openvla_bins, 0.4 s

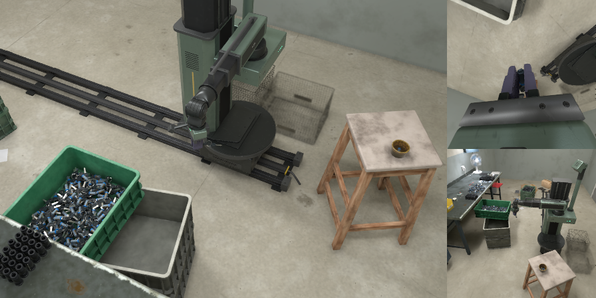R -108 -19 1854, -4 72 69, -35 -66 67, 13. Camera 2090, 1 -66 -75

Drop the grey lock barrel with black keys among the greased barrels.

39 142 115 126 140 144 1
